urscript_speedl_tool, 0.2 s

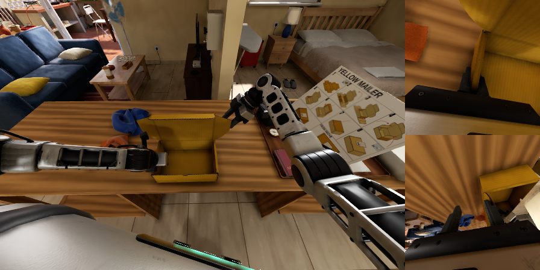R 96 405 408, -57 82 -2, 2 -1 -100, 52. L -187 522 302, -1 86 50, 100 0 2, 9. Base. Head 14 50. Camera 1347, 0 76 65, 100 0 0

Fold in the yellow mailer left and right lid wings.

speedl(in_tool([-0.011, 0.127, 0.025, 0.03, -0.21, -0.03]), a=5) # right
rq_move(133) # right
speedl(in_tool([0.000, 0.000, 0.000, 0.00, 0.00, 0.00]), a=5) # left
rq_move(255) # left
set_base([0.000, 0.000, 0.00])
set_head([0.00, 0.00])
